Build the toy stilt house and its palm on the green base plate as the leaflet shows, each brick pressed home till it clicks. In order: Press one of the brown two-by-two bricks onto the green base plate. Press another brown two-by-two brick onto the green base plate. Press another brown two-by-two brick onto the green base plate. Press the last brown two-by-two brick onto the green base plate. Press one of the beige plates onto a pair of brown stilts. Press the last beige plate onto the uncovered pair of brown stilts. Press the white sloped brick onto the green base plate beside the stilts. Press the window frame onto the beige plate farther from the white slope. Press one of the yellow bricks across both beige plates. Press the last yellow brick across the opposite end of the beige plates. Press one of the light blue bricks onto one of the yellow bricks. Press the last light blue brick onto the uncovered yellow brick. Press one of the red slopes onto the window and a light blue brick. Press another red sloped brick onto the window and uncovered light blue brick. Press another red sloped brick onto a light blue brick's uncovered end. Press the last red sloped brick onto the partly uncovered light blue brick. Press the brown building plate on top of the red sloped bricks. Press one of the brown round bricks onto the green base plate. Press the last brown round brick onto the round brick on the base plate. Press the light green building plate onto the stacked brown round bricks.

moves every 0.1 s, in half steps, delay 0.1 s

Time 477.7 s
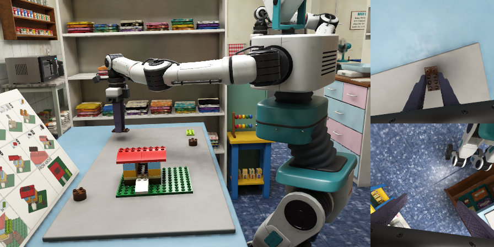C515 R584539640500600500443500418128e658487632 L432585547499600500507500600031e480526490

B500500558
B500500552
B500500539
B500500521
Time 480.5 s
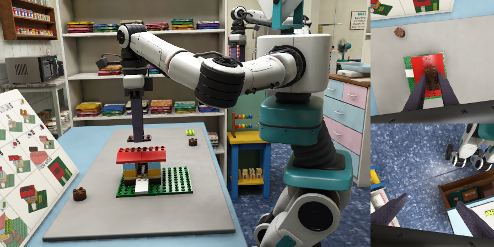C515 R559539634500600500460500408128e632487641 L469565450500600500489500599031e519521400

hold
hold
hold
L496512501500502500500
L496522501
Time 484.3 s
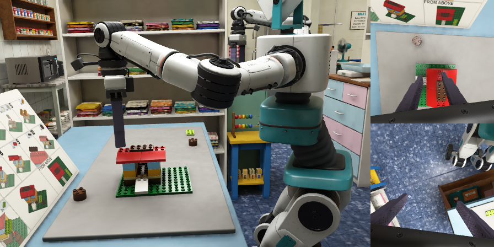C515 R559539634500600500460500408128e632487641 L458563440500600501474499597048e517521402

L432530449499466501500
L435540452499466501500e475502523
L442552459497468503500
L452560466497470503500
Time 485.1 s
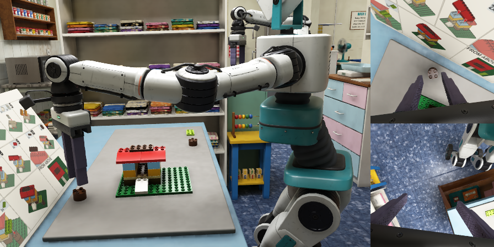C515 R559539634500600500460500408128e632487641 L435582423501600500435500576048e508525410

L500500500499500501500
hold
L500504500
L500520503
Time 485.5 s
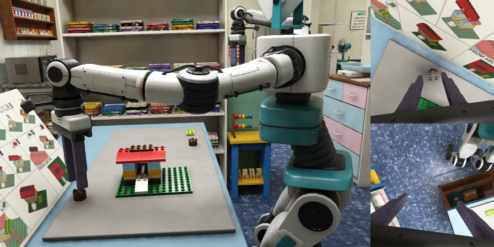C515 R559539634500600500460500408128e632487641 L435583422500600500434500576048e508525410

L499538504
L499538504
L499528501
L500514500
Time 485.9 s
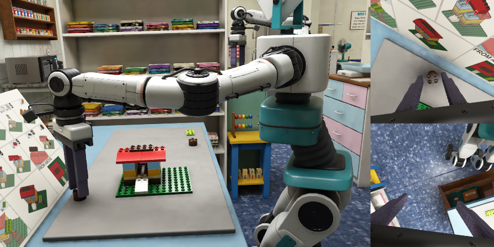C515 R559539634500600500460500408128e632487641 L435589423500600500435500576048e508527410

L500506500
hold
hold
L501500499500500500460
L500500500500500500460
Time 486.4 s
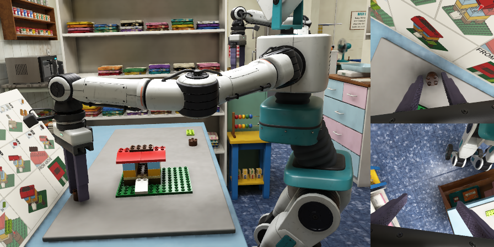C515 R559539634500600500460500408128e632487641 L434591423500600500435500576048e508528410

L500500500500500500460
L500498500500500500466
L500496500
L500474500
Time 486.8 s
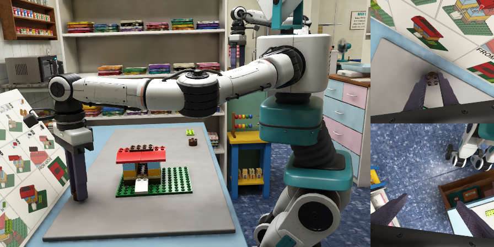C515 R559539634500600500460500408128e632487641 L435591423500600500435500576030e509528410

L504450501
L521428504500506500500
L545418509500512500500
L571428514501518499500
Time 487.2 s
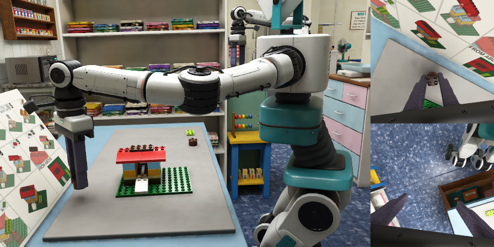C515 R559539634500600500460500408128e632487641 L436581424499600500436500577030e510525409

L590446517500526497500
L600460519500530497500
L605468520501530496500
L606474521501528496500
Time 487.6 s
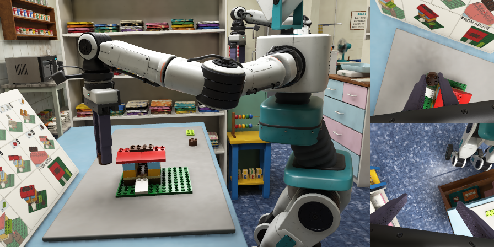C515 R559539634500600500460500408128e632487641 L454568427498600499450500587030e522521398

L607478523501528496500
L609486521503530497500
L609494521503530497500
L603514521501530496500e574486477
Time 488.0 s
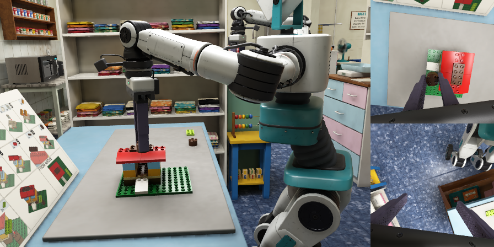C515 R559539634500600500460500408128e632487641 L477563431499600499470501596030e537516390

L589540519501528496500e572488482
L554572511503518497500e552490490
L523592506501510499500e527494496
L504588501
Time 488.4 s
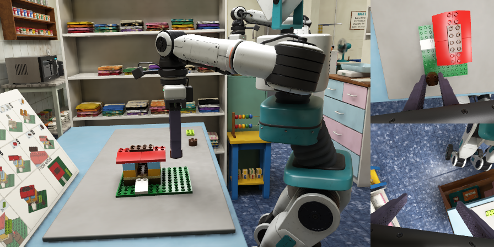C515 R559539634500600500460500408128e632487641 L495572435500600499489501599030e552513387

L500566500
L500534500
hold
L500500500
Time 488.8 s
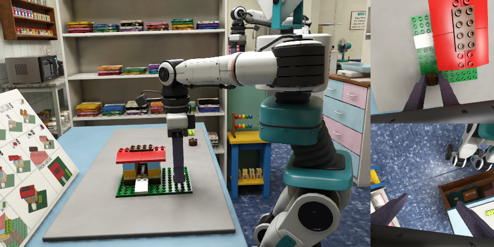C515 R559539634500600500460500408128e632487641 L496586435500600499491501600030e552512387

hold
L500502500
L500512500
L503520500
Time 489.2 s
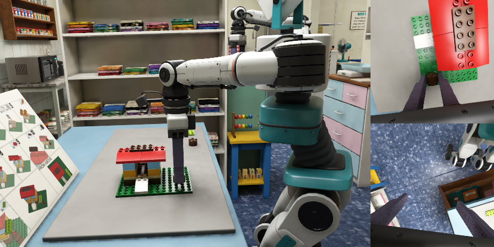C515 R559539634500600500460500408128e632487641 L496586435500600500491500600030e553512387

L499516501
L493504501
L499500501
L501500501501500501500
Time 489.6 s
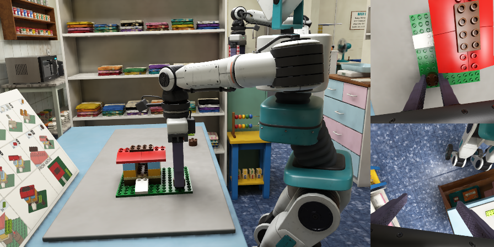C515 R559539634500600500460500408128e632487641 L496589435500600499491501600030e552512387

L501500499
L497500497
L497504497
L500508500
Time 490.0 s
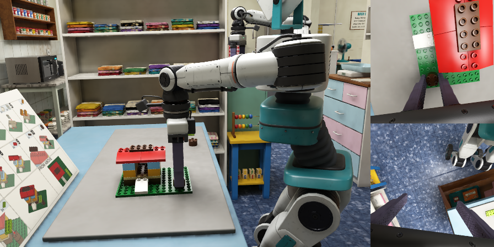C515 R559539634500600500460500408128e632487641 L496589435500600500491500600030e553512387

L500518500
L500526500
L500522500
L500520500
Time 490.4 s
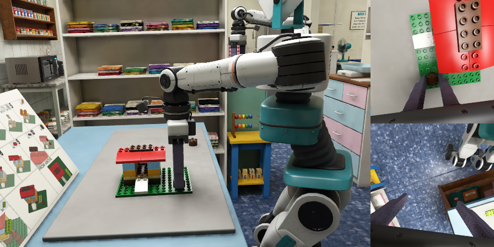C515 R560539634500600500460500408128e632487641 L496590435499600500491500600030e552512387

L500512500
L500504500
hold
L500502500
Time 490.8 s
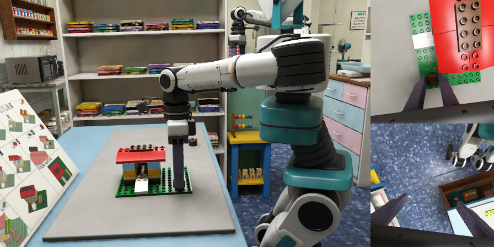C515 R559539634500600500460500408128e632487641 L496590435499600500491500600030e552512387

hold
hold
L500502500500500500518
hold
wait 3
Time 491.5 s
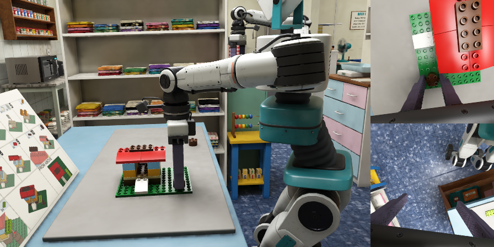C515 R559539634500600500460500408128e632487641 L496590435500600500491500600046e552512387

hold
L500488503
L501464507
L504450530500504500500
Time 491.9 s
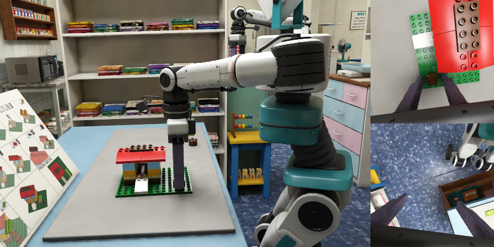C515 R559539634500600500460500408128e632487641 L496588435500600500491500600048e552512387

L507456566501514499500
L508470596500524497500
L510484606499528499500
L511492610500528500500
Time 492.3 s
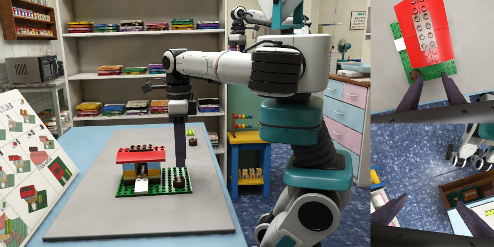C515 R559539634500600500460500408128e632487641 L497579451500600500503500600048e543515389

L511496610500528500500
L511500610501526499500e388530569
L511502610501526499500
L511500610501528501500
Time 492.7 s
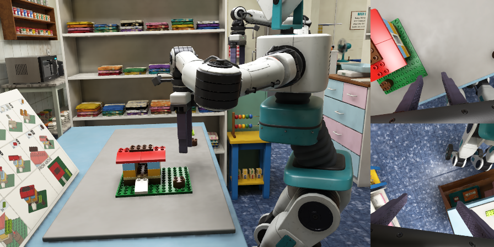C515 R559539634500600500460500408128e632487641 L499579472500600499521501598048e518522401

L511502610501528501500
L511502610501528499500
L511502610501528499500
L511504610503528500500e449508616
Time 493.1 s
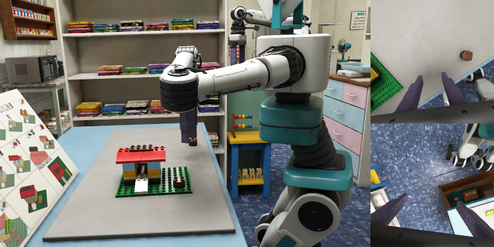C515 R559539634500600500460500408128e632487641 L502579499500600499543501590048e498527423

L511508610503528500500e459486606
L510514598501524501500e470482592
L507518572501518501500
L504516544503510500500
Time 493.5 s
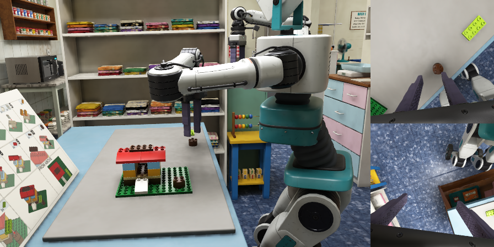C515 R559539634500600500460500408128e632487641 L504581521500600499560501580048e489526447

L501510518503504500500
hold
hold
hold
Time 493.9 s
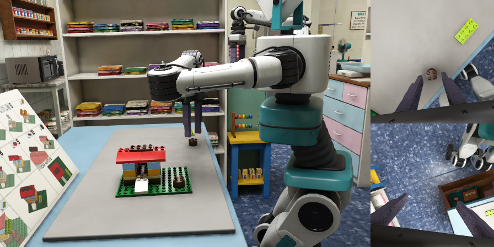C515 R559539634500600500460500408128e632487641 L505583525500600500562500578048e488527453

L499520499
L496538499500498500500
L497538500
L500526500
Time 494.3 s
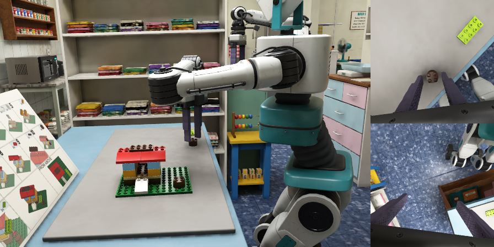C515 R559539634500600500460500408128e632487641 L504588525500600500562500579048e488529452

L500514500
hold
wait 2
L500500500500500500460
L500500500500500500460
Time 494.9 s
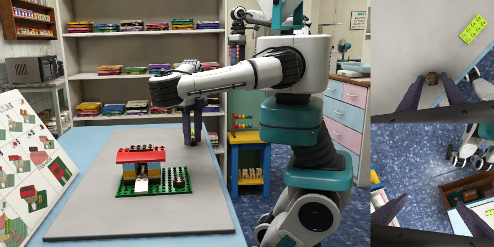C515 R559539634500600500460500408128e632487641 L504591525500600500562500579048e489531452

L500500500500500500460
L500500500500500500460
L500500500500500500490
L500500500500500500490
L500486497500500500490
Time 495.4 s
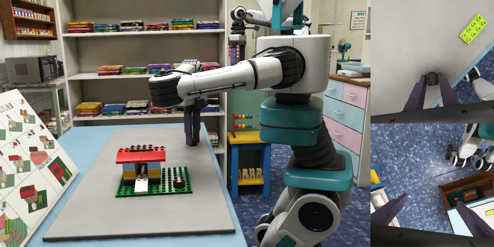C515 R559539634500600500460500408128e632487641 L504591525500600500562500579030e489531452

L499462493
L496450470500494500500
L493454434500484500500
L492466404500478500500
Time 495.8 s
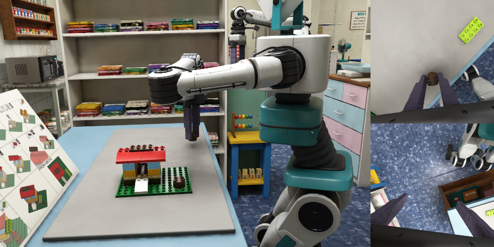C515 R559539634500600500460500408128e632487641 L504584522500600500560500580030e489528449

L492478393499474499500
L490488391499474499500
L490494391499472499500
L490496388499472499500
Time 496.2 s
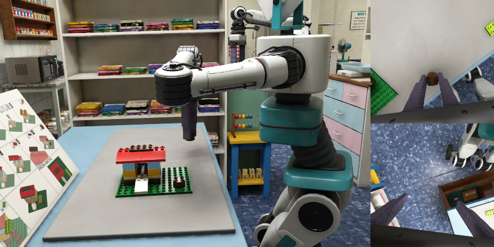C515 R559539634500600500460500408128e632487641 L502579500499600501545499590030e497525426

L490498388499474499500
L489498390497474500500
L489498390497472500500
L490498391499472499500
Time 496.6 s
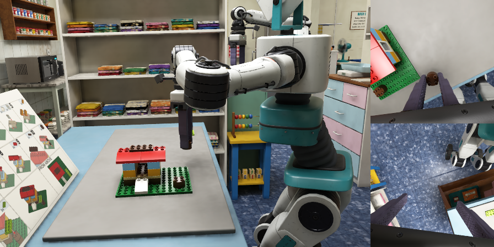C515 R559539634500600500460500408128e632487641 L499578476500600501525499597030e516522403

L489498390499474499500
L489500390497474500500
L490504391499474501500
L492510404499476501500
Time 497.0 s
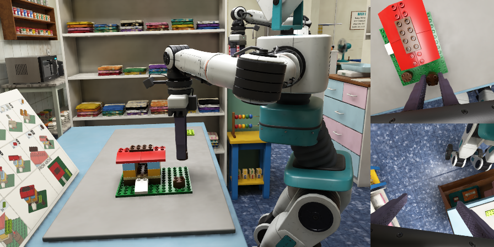C515 R559539634500600500460500408128e632487641 L497578452500600500505500600030e539517390

L493516425500482500500e557492489
L494516455499488499500
L496508482
hold
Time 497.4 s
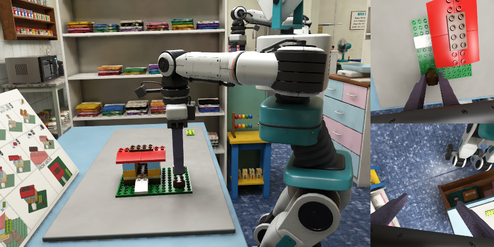C515 R559539634500600500460500408128e632487641 L496581435500600501491499600030e553514386

L501500501
hold
L499508501
L499518501
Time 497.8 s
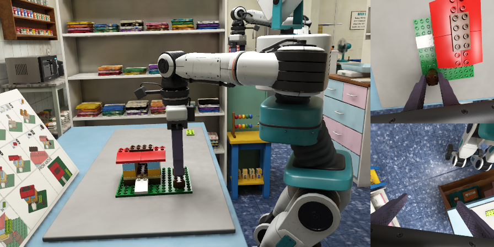C515 R559539634500600500460500408128e632487641 L496581435500600500490500600030e553514386

L501520501
L504510501
L503500500
L499500499500500500500
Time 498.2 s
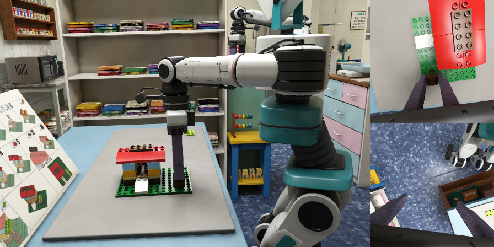C515 R559539634500600500460500408128e632487641 L496584435500600500490500600030e553514386

L497500500
L500500503
L503502503
L501506501
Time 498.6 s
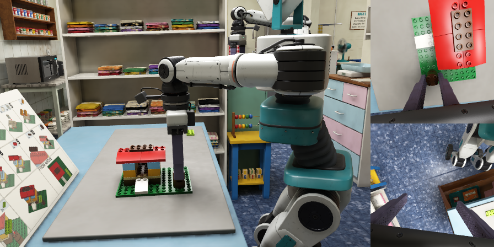C515 R559539634500600500460500408128e632487641 L496584435500600500490500600030e553514386

L500512500
L500522500
L500526500
hold
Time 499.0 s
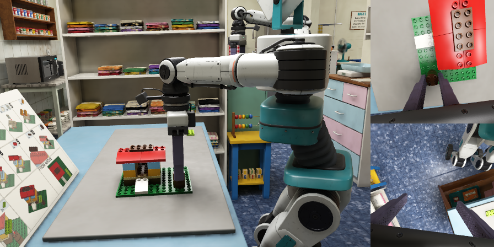C515 R559539634500600500460500408128e632487641 L496585435500600500490500600031e553514386

L500516500
L500508500
L500504500
L500502500
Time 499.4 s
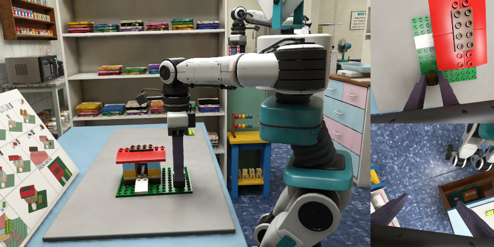C515 R559539634500600500460500408128e632487641 L496585435500600500490500600030e553514386

hold
hold
L500502500500500500540
L500502500500500500540
L500502500500500500540
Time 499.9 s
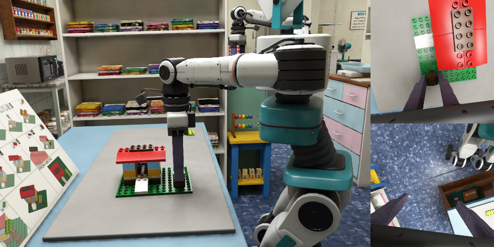C515 R559539634500600500460500408128e632487641 L496585435500600500490500600031e553514386

L500502500500500500540
hold
hold
hold
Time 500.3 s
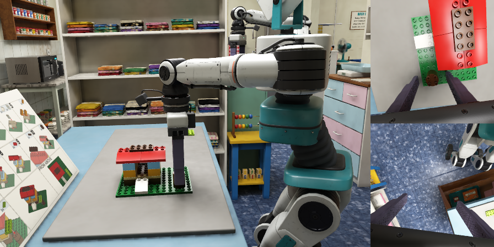C515 R559539634500600500460500408128e632487641 L496585435500600500490500600070e553514386

hold
L500486500
L500464500
L500442514
